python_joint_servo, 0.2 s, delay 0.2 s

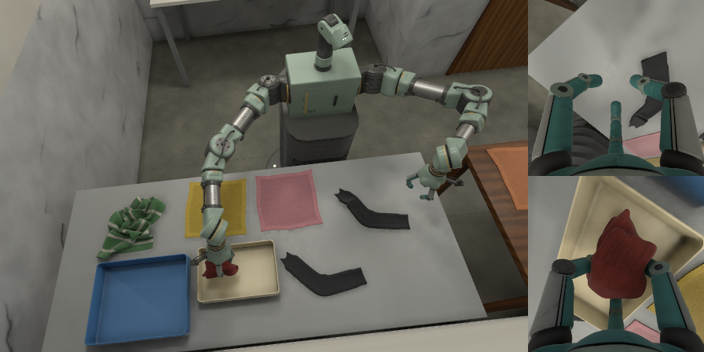R joints 102 37 -121 42 -92 78 -21, 690 -466 884, 28 -8 -96, -96 0 -28, 24, tips 0 -25 147, 16 9 147, -15 8 146. L joints 109 55 -103 101 -115 110 9, 484 323 927, -1 1 -100, 100 0 -1, 47, tips 0 32 147, 27 -16 147, -27 -16 146. Torso joints 263. Base. Camera 956 -269 2029, -48 0 -88, 9 99 -5
right.servo_j([1.789, 0.653, -2.120, 0.725, -1.609, 1.353, -0.358])
right.gripper.move(0.024)
right.move_thumb(0.000, -0.025, 0.147)
right.move_index(0.016, 0.009, 0.147)
right.move_middle(-0.015, 0.008, 0.146)
left.servo_j([1.908, 0.955, -1.806, 1.764, -1.999, 1.928, 0.159])
left.gripper.move(0.047)
left.move_thumb(0.000, 0.032, 0.147)
left.move_index(0.027, -0.016, 0.147)
left.move_middle(-0.027, -0.016, 0.146)
torso.move(0.263)
base.move(0.000, 0.000, 0.000)

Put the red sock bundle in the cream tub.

right.servo_j([1.715, 0.629, -2.096, 0.662, -1.589, 1.309, -0.370])
right.gripper.move(0.023)
right.move_thumb(0.000, -0.026, 0.146)
right.move_index(0.015, 0.008, 0.146)
right.move_middle(-0.014, 0.008, 0.146)
left.move_middle(-0.027, -0.016, 0.147)
